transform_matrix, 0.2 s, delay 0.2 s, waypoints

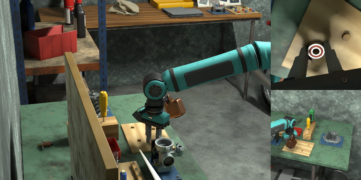R 649 -119 883, 0 0 -100, 67 -74 0, 31. Base. Camera 1032 1326 1730, -19 -90 -39, -98 21 0
matrix: 0.743 0.670 0.001 0.649 0.670 -0.743 -0.004 -0.119 -0.002 0.004 -1.000 0.883; gripper: 0.031
base: 0.000 0.000 0.000

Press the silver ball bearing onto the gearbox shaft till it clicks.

matrix: 0.746 0.666 0.001 0.649 0.666 -0.746 -0.004 -0.119 -0.002 0.003 -1.000 0.911; gripper: 0.000
